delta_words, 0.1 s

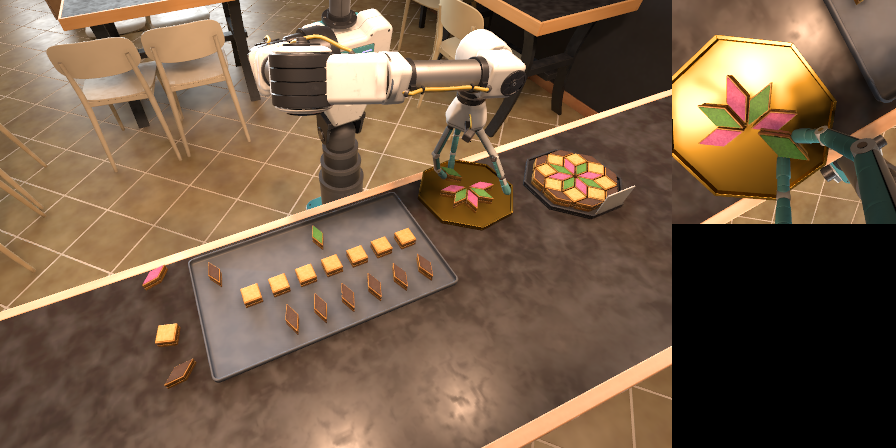R 258 657 709, -1 100 0, -76 -1 65, 102, tips 0 -138 177, 15 8 202, -15 8 202. Base. Camera 721, -3 77 64, 100 4 0

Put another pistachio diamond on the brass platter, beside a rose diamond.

R right 18 down 11 away 9 ccw 2 close 15t500501500i497499499m504499499 B500500500
